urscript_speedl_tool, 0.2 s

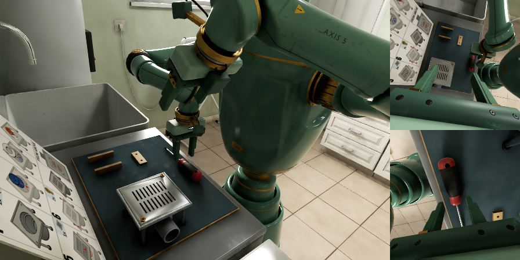R 0 443 639, -1 100 0, -81 -1 -58, 46. L -8 179 440, -34 83 45, 81 1 59, 70. Base. Camera 499, 4 48 87, 100 -8 0

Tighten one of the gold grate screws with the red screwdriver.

speedl(in_tool([0.000, 0.001, 0.084, 0.00, 0.00, 0.00]), a=5) # right
rq_move(149) # right
speedl(in_tool([0.000, 0.000, 0.000, 0.00, 0.00, 0.00]), a=5) # left
rq_move(92) # left
set_base([0.000, 0.000, 0.00])
